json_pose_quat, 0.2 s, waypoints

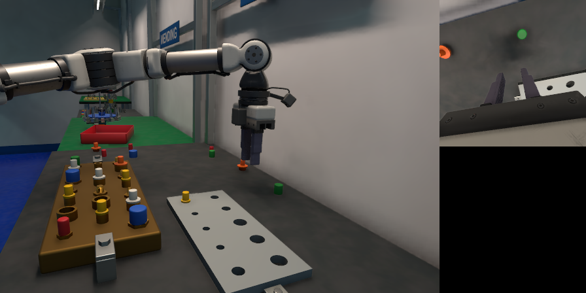R 842 -13 84, 0 -1 -100, -4 -100 1, 32. Base. Camera 492 -553 256, 44 87 -23, 90 -44 3
{"arm": {"position": [0.842, -0.013, 0.084], "rotation": [0.004, 1.000, -0.020, -0.002], "gripper": 0.032}, "base": [0.000, 0.000, 0.000]}

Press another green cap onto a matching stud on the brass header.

{"arm": {"position": [0.878, -0.035, 0.070], "rotation": [0.003, 1.000, -0.020, 0.001]}}
